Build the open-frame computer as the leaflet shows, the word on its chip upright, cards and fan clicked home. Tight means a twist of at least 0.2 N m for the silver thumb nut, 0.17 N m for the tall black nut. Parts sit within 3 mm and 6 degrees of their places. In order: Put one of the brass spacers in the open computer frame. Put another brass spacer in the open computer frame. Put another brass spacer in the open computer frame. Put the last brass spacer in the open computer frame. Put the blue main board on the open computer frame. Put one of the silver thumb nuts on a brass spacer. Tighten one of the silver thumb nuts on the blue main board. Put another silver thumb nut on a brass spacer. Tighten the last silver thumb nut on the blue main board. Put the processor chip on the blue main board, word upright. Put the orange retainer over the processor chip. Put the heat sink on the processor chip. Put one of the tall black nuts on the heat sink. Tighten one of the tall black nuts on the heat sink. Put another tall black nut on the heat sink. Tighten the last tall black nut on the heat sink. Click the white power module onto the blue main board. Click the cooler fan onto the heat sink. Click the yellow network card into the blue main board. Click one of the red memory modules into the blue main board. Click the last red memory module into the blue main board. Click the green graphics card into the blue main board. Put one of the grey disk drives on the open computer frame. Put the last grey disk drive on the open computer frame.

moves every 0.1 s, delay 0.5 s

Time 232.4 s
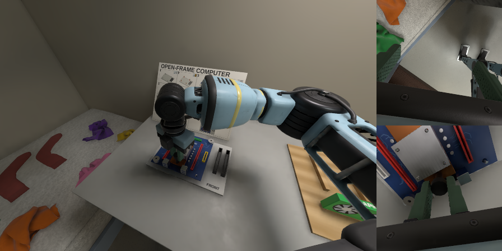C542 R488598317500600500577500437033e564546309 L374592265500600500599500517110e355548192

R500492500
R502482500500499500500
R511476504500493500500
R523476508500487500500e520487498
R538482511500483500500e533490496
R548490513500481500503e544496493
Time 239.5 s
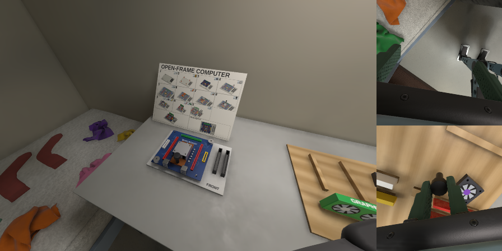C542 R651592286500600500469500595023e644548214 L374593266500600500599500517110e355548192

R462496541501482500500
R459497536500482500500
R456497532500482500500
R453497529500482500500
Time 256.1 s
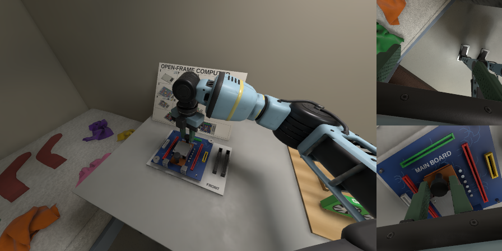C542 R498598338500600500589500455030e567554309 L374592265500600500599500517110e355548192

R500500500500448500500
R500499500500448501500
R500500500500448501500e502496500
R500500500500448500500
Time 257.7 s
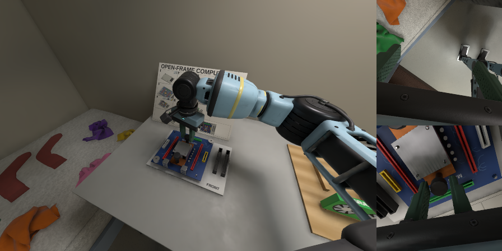C542 R498598338500600500411500545030e567551309 L374592265500600500599500517110e355548192

R500500500500500500489
hold
hold
hold
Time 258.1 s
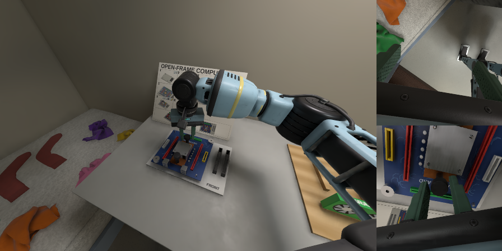C542 R498598338500600500400500491030e567551309 L374592265500600500599500517110e355548192

R500500500500504500500
R500500500500522500495e500496500
R501500500500541499500
R501500500500550499500
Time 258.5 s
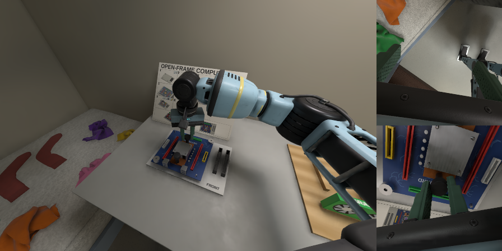C542 R498598338500600500400500490024e568551309 L374592265500600500599500517110e355548192

R500500500500552499500
R500500500500553499500e499500500
R500500500500552499500
R500500500500552499500
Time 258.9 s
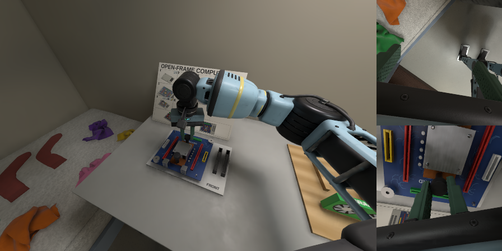C542 R497598338499600500401500513023e568551309 L374592265500600500599500517110e355548192

R500500500499552499500e499500500
R500500500499552500500
R500500500499552500500
R500500500499552500500
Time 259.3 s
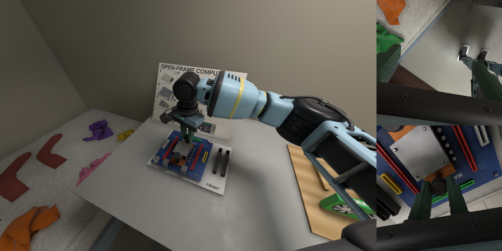C542 R497598338499600500439499579023e568552309 L374592265500600500599500517110e355548192

R500500500499552500500e499500500
R500500500499552500500
R500500500500552500500
R500500500500553500500e500501500
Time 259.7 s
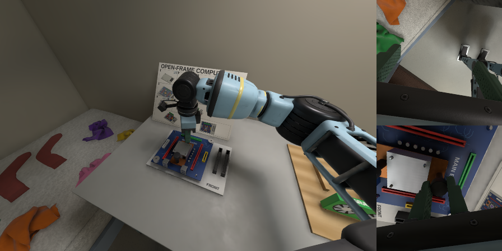C542 R498598338500600500512500599023e567552309 L374592265500600500599500517110e355548192

R500500500500552500500
R500500500500552500500
R500500500500552500500
R500500500500552500500e500500500
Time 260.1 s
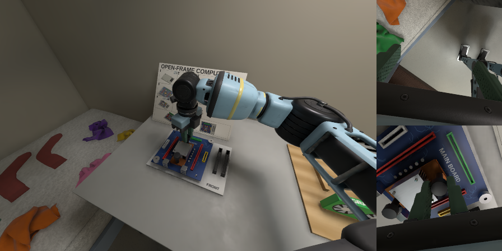C542 R498598338500600500579500561023e567554309 L374592265500600500599500517110e355548192

R501500500499552500500
R501500500499552500500
R501500500500552499500
R501500500500552499500e500500500
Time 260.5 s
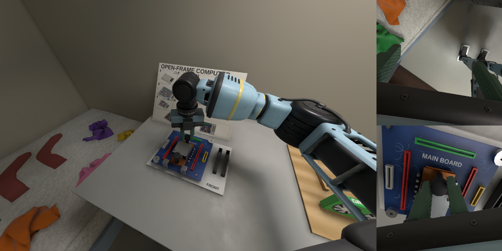C542 R497598338500600500599500487023e567555309 L374592265500600500599500517110e355548192

R501500500500548499500
R501500500500531500500
hold
hold
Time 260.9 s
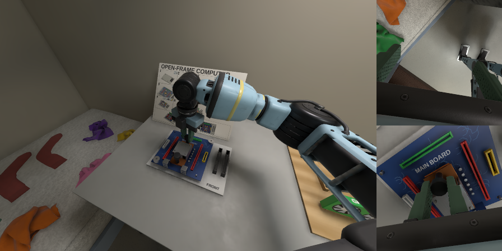C542 R498598338499600500561500421023e567556309 L374593265500600500599500517110e355548192

hold
R501500500499500499510
R501500500500500499507
R500500500500499500500
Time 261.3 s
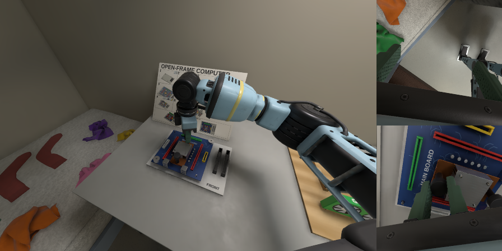C542 R498598338499600500509501400023e567556309 L374592265500600500599500517110e355548192

hold
R499500500500488500500
R500500500500467500500
R500500500500453500500
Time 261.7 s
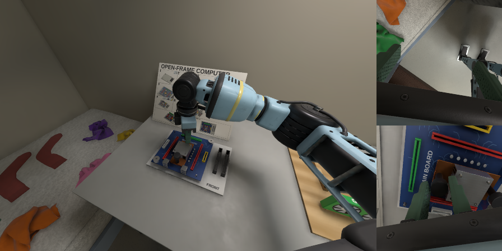C542 R498598338500600500509500400032e567556309 L374592265500600500599500517110e355548192

R500500500500449500500e502495500
R500500500500448500500
R500499500500448500500
R500499500500448501500
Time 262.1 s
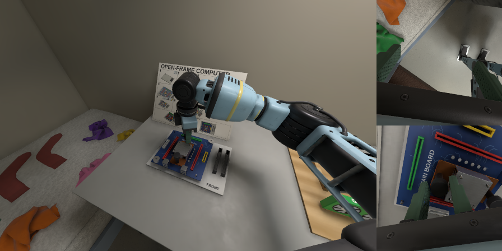C542 R498598338500600500532500405030e567556309 L374592265500600500599500517110e355548192

R500500500500448501500e502497500
R500500500500448500500
R500500500500448500500
R500501500500448500500e501498500
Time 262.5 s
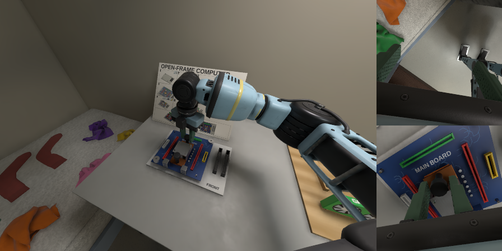C542 R498598338500600500589500454030e567555309 L374592265500600500599500517110e355548192

R500500500500448500500
R500499500500448500500
R500499500500448500500e500496500
R500500500500448500500
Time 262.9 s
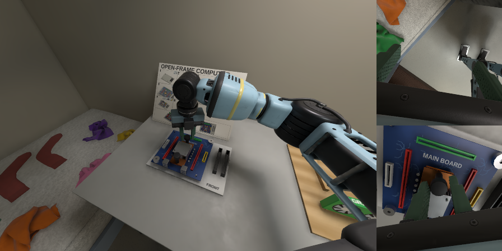C542 R498598338500600500595500531030e567554309 L374592265500600500599500517110e355548192

R500500501500448500500
R500501500500448500500
R500500500500448500500e501497500
R500500500500448501500
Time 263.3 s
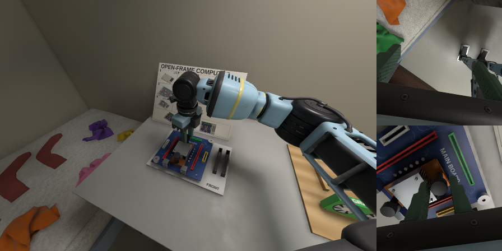C542 R498598338500600500545500589030e567553309 L374592265500600500599500517110e355548192

R500499500500448501500
R500500500500448500500e500497500
R500500500500448500500
R500500500500448500500
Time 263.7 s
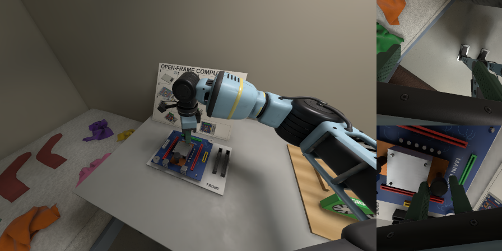C542 R498598338500600500469500595030e567552309 L374592265500600500599500517110e355548192

R500500500500447500500
R500500500500460501500e501497500
R500500500500481501500
R501500500501495500500
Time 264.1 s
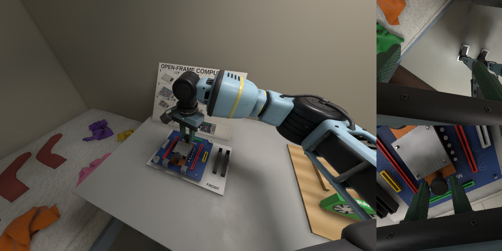C542 R498598338500600500411500546030e567551309 L374592265500600500599500517110e355548192

R500500500
R500500500500500500489
hold
R500500500
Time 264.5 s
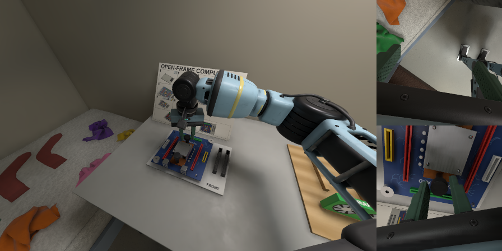C542 R498598338500600500400500491030e568551309 L374592265500600500599500517110e355548192

hold
R500500501500512500500
R500500501500533500495
R500500500500547500500
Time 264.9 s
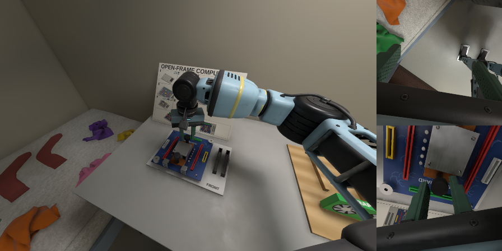C542 R498598338500600500400500490024e568551309 L374592265500600500599500517110e355548192

R501500500500552499500e500500500
R501500500500552499500
R501500500500552499500
R501500500500552499500e499500500
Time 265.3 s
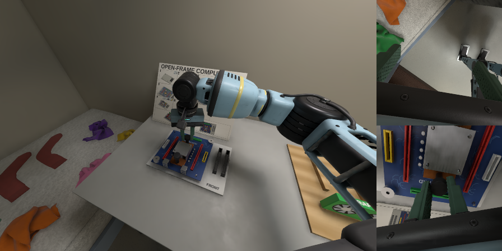C542 R497598338500600500401500513023e568551309 L374592265500600500599500517110e355548192

R501500500499552500500
R501500500499552500500
R501500500499552499500e499500500
R501500500499552499500
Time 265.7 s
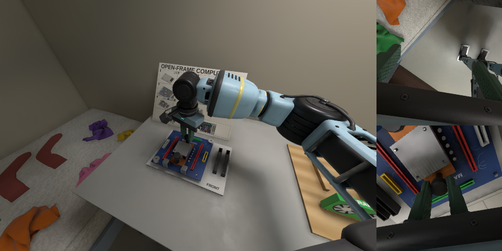C542 R498598338500600500439499579023e568552309 L374592265500600500599500517110e355548192

R501500500499552499500
R501500500499552499500
R501500500499553500500e500501500
R501500500500553500500
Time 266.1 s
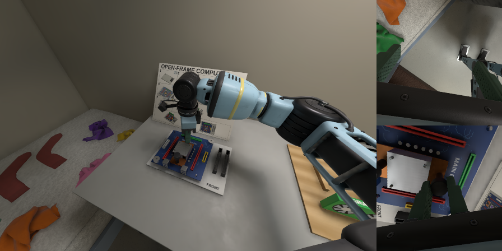C542 R498598338499600500512500599023e568552309 L374592265500600500599500517110e355548192

R501500500500552500500
R500500500500552500500e500501500
R500500500500552500500
R501500500500553500500
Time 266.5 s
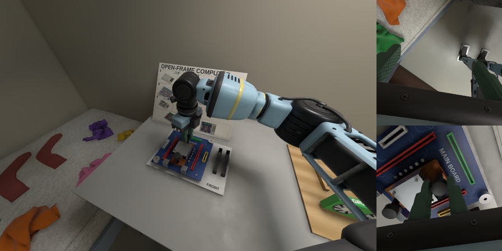C542 R498598338500600500579500561023e567553309 L374592265500600500599500517110e355548192

R501500500500553500500e500501500
R501500500500541500500
R501500500500521500500
hold
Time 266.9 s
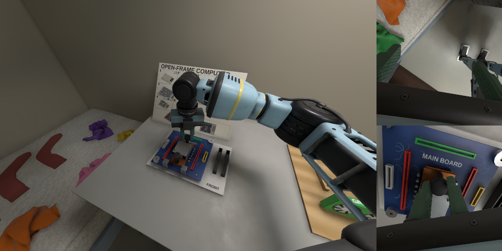C542 R497598338500600500599500488023e567554309 L374592265500600500599500517110e355548192

hold
R500500500499522500500
R500500500499544499500
R501500500500552499500e499501500
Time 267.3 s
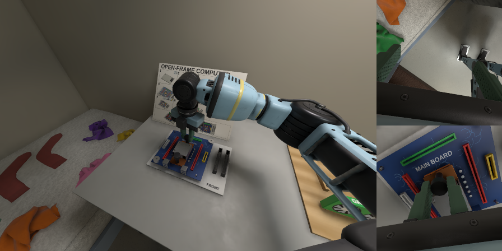C542 R498598338500600500578501437024e567555309 L374592265500600500599500517110e355548192

R500500500500549500500
R500501500500532500500
hold
R500501500500503500500
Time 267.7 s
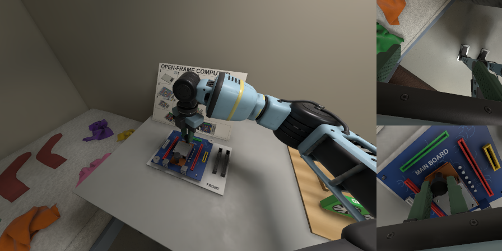C542 R498598338500600500554500416024e567556309 L374592265500600500599500517110e355548192

hold
hold
R500501500500501500510
R500501500500501500507
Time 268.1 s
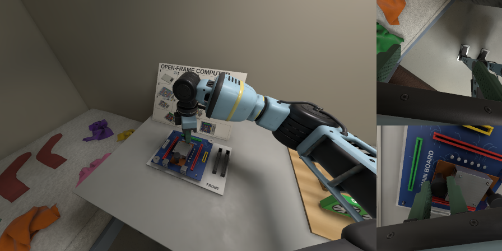C542 R498598339500600500511500401023e567556309 L374592265500600500599500517110e355548192

hold
hold
hold
hold
R499491500
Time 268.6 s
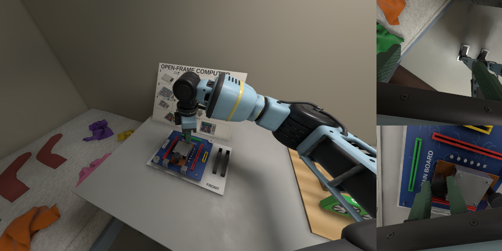C542 R498598338500600500510500400033e567556309 L374592265500600500599500517110e355548192

R501482499500499500500
R509476496500497500500
R520476492500494500500e522479499
R535482487500492500500e537479496
R545490482500492500492e548491491
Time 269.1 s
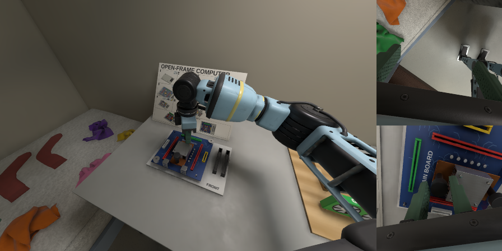C542 R498597338500600500509500400030e567556309 L374592265500600500599500517110e355548192

R550497479499492500500e551501487
R550501478499491500500e549504484
R550503479500491500500e549504480
R550502478500492500500
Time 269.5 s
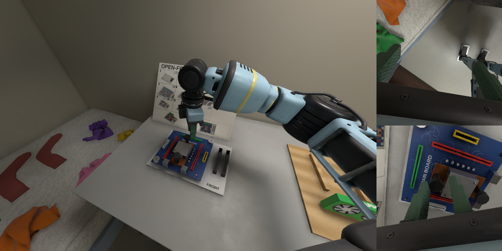C542 R506587335500600500517501401030e576548308 L374592265500600500599500517110e355548192

R551502478499492499500
R550502478499491499500
R550503478499491500500
R550503478500492500500
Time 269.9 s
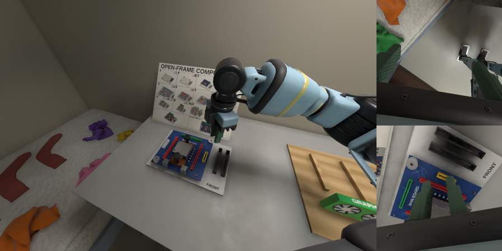C542 R528587325499600501530501405022e598549301 L374592265500600500599500517110e355548192

R550502478500492500500
R549502477499491499500
R549502477499491499500
R549502477500492500500
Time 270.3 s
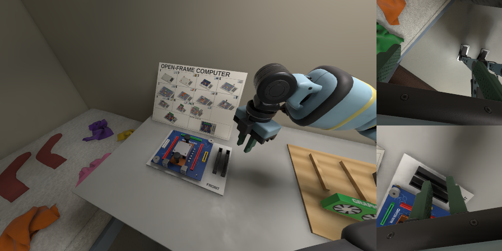C542 R549588315500600500542500409022e618550287 L374592265500600500599500517110e355548192

R549502477500492500500
R549502476500492500500
R549502476500491500500
R549502475500491499500e509493440
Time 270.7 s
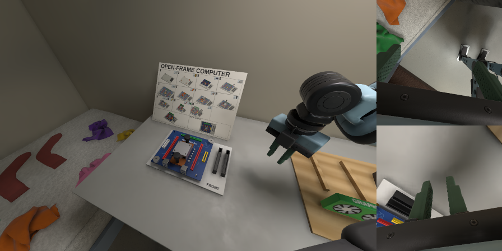C542 R571589305500600500554500416022e635550266 L374592265500600500599500517110e355548192

R548502475499492499500
R548502475500492500500
R548502474500491500500
R548502473500491500500e492498450
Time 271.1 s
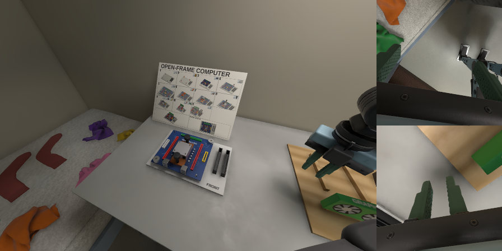C542 R592590294500600501564501423022e644546238 L374592265500600500599500517110e355548192

R547502473500491500500e490501455
R547502473500491499500e489502459
R546502472500491499500
R545502470499492499500
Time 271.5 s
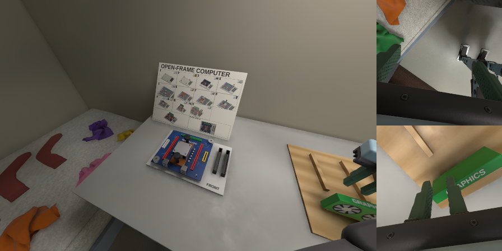C542 R613591283500600500573501432022e644543213 L374592265500600500599500517110e355548192

R544502469499492499500
R543503470500491500500e487503474
R538506472500491500500e489507479
R531510475500491499500
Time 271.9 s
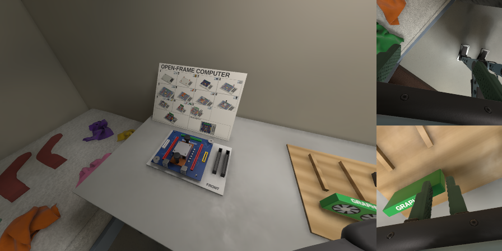C542 R633592271500600501582501442022e639544195 L374593266500600500599500517110e355548192

R523513482500491499500
R515516487500492500500
R507514494500495500500
R502511498
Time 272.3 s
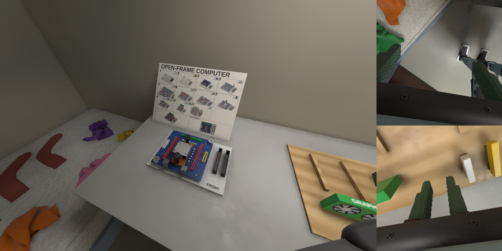C542 R652593257499600500588501453022e633544183 L374592265500600500599500517110e355548192

R500507500500499499500
hold
R500501500
hold
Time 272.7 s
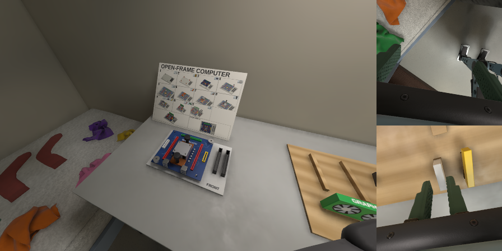C542 R659600251499600500593501463022e631546180 L374592265500600500599500517110e355548192

hold
hold
R499505500
R499510500
R499513500e500506500
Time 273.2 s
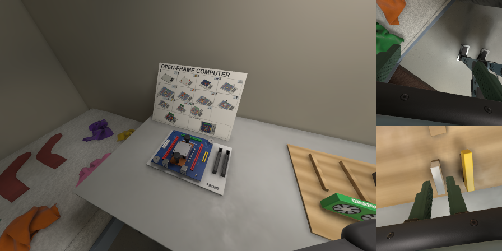C542 R659602251500600500593500464022e631546180 L374592265500600500599500517110e355548192

R499513500e500507500
R500512500
R500509500
R500505500
hold
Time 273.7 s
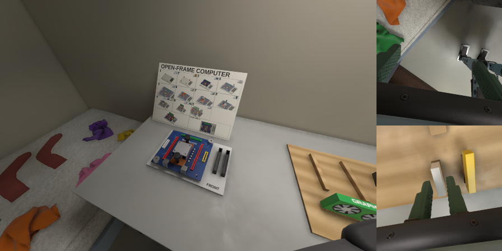C542 R659605251500600500593500464022e631547180 L374592265500600500599500517110e355548192

hold
R500499500499500500484
hold
R500500500
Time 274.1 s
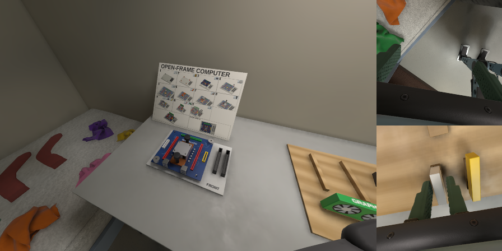C542 R658609251500600501593500464022e631549180 L374592265500600500599500517110e355548192

hold
hold
hold
R500492500
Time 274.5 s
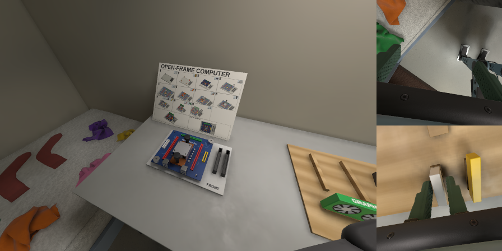C542 R658609251500600500593500464013e632548180 L374592265500600500599500517110e355548192

R499483502
R497475510
R493473521e509496515
R487478535e515498527
R481486545e518498535
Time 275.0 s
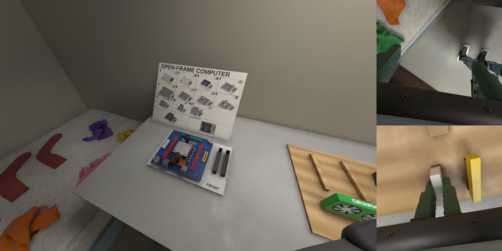C542 R658608251500600500593500464012e631548180 L374592265500600500599500517110e355548192

R475492548e518500541
R471496547
R468497545501501501500
R465497543
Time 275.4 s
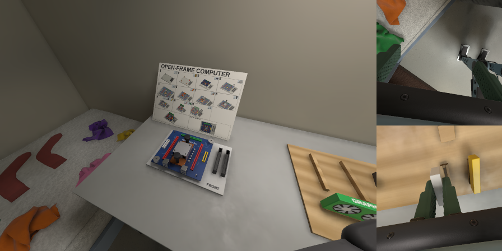C542 R655597260500600500593499464012e635545187 L374592265500600500599500517110e355548192

R461497540
R459497538e506505543
R458497535
R456497533
